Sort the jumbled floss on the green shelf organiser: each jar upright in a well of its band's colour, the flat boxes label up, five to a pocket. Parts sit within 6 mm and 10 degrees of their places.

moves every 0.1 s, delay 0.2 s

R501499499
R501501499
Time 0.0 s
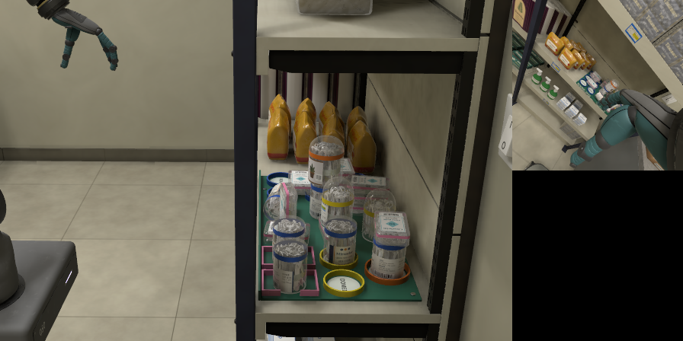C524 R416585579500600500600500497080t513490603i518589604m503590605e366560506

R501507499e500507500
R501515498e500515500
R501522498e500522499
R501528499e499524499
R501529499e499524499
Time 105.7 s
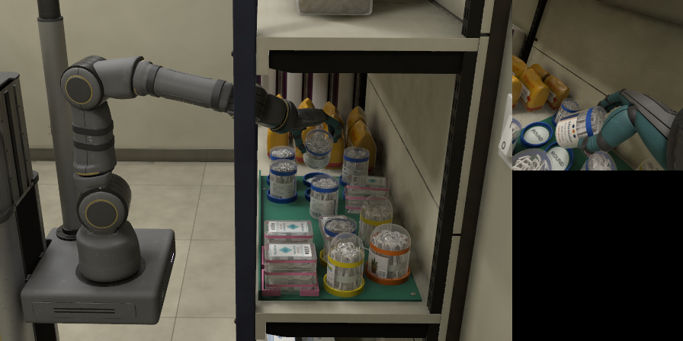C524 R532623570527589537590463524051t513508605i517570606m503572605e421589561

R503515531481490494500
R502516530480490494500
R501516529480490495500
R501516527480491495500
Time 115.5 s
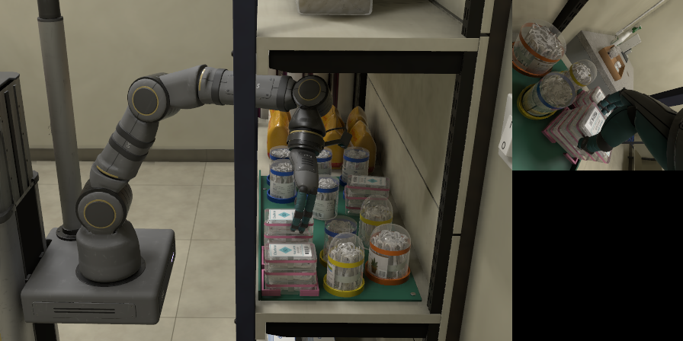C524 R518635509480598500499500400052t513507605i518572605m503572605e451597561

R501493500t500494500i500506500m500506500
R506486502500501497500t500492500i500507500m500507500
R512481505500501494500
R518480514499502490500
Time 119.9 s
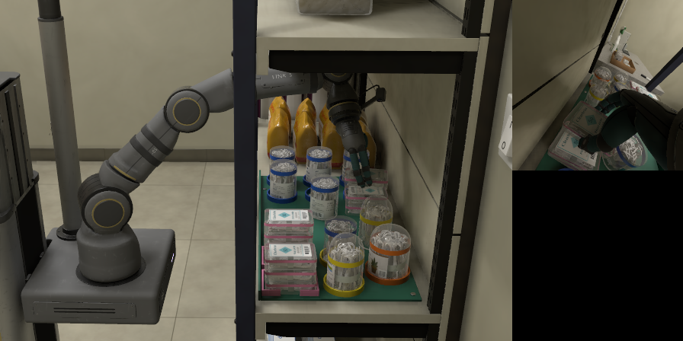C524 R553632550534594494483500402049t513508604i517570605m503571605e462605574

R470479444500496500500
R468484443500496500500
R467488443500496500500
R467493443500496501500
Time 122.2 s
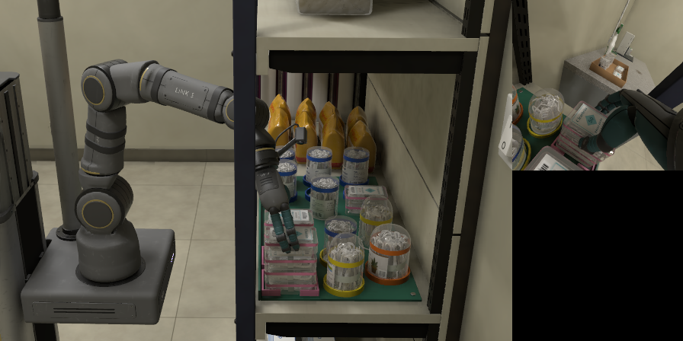C524 R513633489534594500499500400049t513508604i517570605m503571605e430590559

R500503500
R500504500
R500505499t501510500i500493500m500496500
R501504499t500503500i500498500m500498500
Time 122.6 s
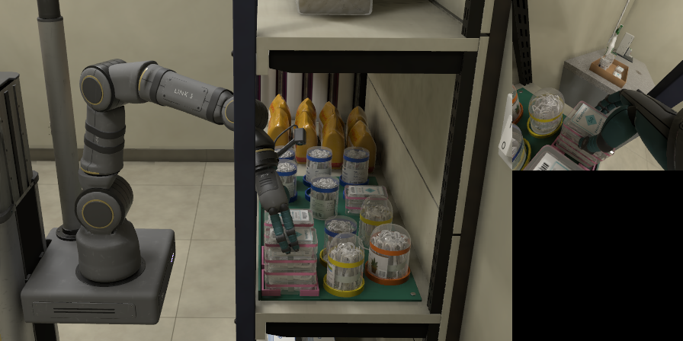C524 R513633489535594499499500400049t513508604i517570605m503571605e429590559

R501503499t500499500i500501500m500501500
Rt500499500i500502500m500502500
R500500500t500499500i500502500m500502500
R500497500t500498500i500503500m500503500
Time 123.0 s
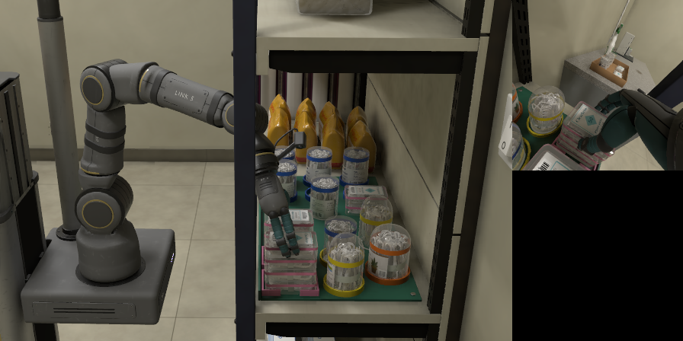C524 R513635489535594499499500400052t512507604i517571605m503571605e429590559

R501493500t500494500i500505500m500506500
R506486502t500492500i500508500m500508500
R511481505500501500500t500498500i500502500m500501500
R517480515t500495500i500505500m500504500
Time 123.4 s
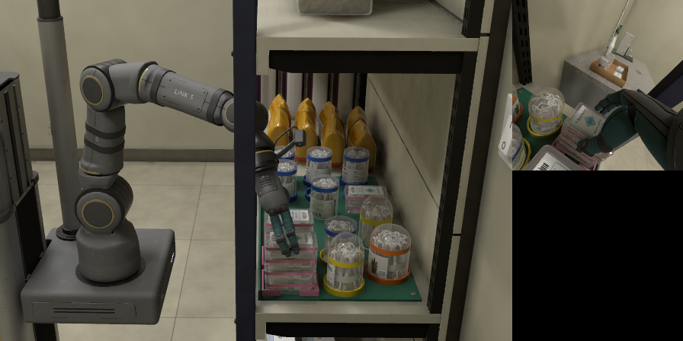C524 R514632489535594499499500400062t512502605i517577605m503577605e430590559

R521483525t500496500i500504500m501504500
R524489537
R526495545500501500500
R528501552m500501500
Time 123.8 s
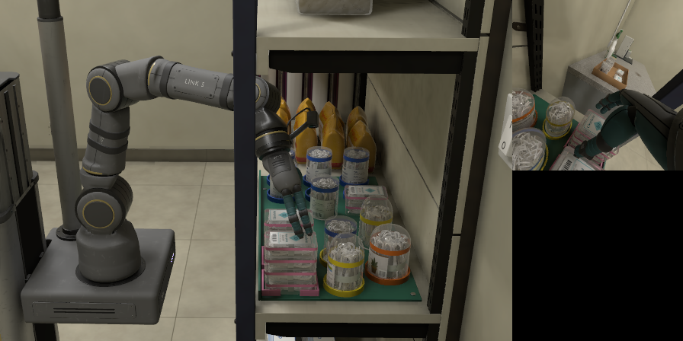C524 R521626497535594499498500400072t512497604i518582605m504582605e433590560

R529505555500501500500
R529508557500501500500
R529510557
R530512558500501500500
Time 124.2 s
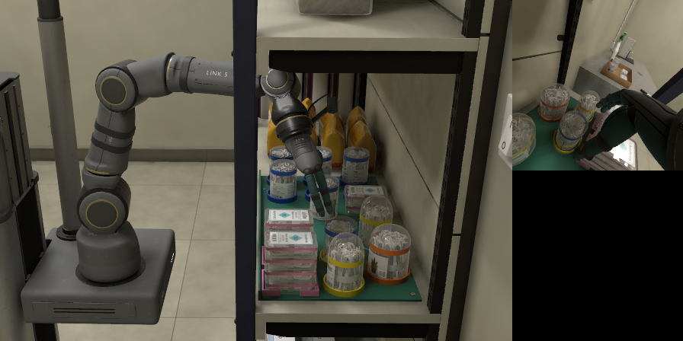C524 R530627514535594498496499400074t512496604i518583605m504583605e436591562

R530513557
R530515555
R529515552501501500500
R529515548
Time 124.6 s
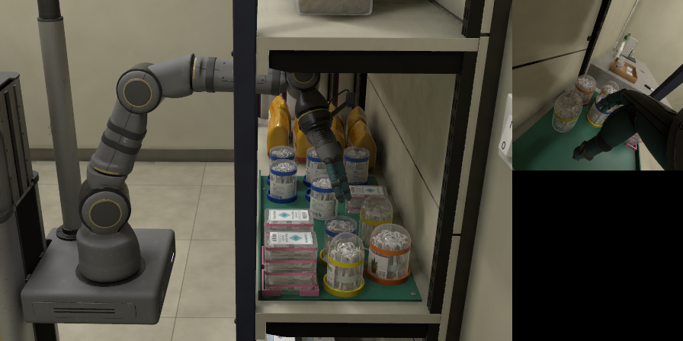C524 R541631535535594497495499400074t512496604i518583605m504583605e444594566

R527515543
R524514536
R519511529500500500500
R512507517
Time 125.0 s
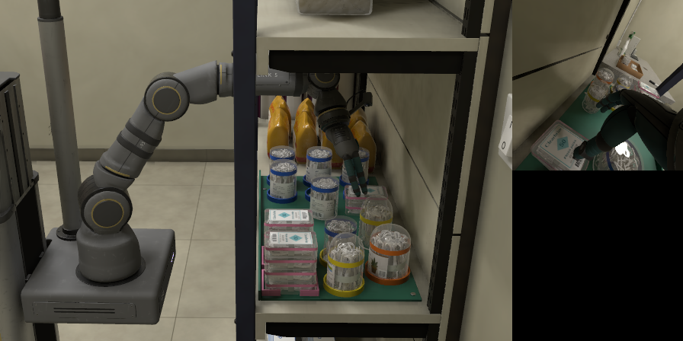C524 R552637552534594498494500400074t512496604i518583605m504583605e455600572

hold
R501500500
hold
hold
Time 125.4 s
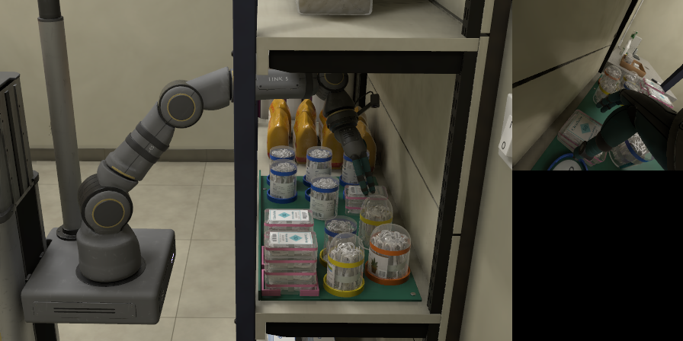C524 R556639558534594497494499400074t512496604i518583605m504583605e461605575

hold
hold
R500499498
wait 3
R499505501501502500500
R499511503501504501500t500503500i500497500m500497500
